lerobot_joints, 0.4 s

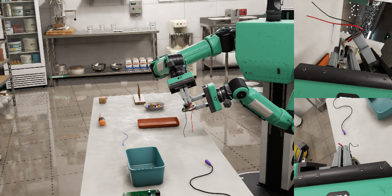R joints 67 35 -61 93 -105 57 20, 724 -77 193, 44 61 -66, 58 -75 -31, 3. L joints 30 -7 -21 97 -143 61 64, 685 -94 166, 57 -76 -31, 19 -25 95, 23. Torso joints 603. Camera 1933 719 606, -74 -62 -26, -63 77 -4
{"right_j1.pos": 67.2, "right_j2.pos": 35.1, "right_j3.pos": -61.0, "right_j4.pos": 92.7, "right_j5.pos": -105.3, "right_j6.pos": 56.8, "right_j7.pos": 20.0, "right_grip.pos": 3, "left_j1.pos": 29.8, "left_j2.pos": -7.0, "left_j3.pos": -20.9, "left_j4.pos": 96.7, "left_j5.pos": -143.0, "left_j6.pos": 60.9, "left_j7.pos": 64.1, "left_grip.pos": 21, "t1.pos": 602.7}

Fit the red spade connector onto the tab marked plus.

{"right_j1.pos": 66.7, "right_j2.pos": 35.5, "right_j3.pos": -61.2, "right_j4.pos": 93.1, "right_j5.pos": -105.2, "right_j6.pos": 56.9, "right_j7.pos": 20.1, "right_grip.pos": 0, "left_j1.pos": 29.9, "left_j2.pos": -7.0, "left_j3.pos": -20.9, "left_j4.pos": 96.6, "left_j5.pos": -143.0, "left_j6.pos": 60.7, "left_j7.pos": 64.0, "left_grip.pos": 1, "t1.pos": 602.7}
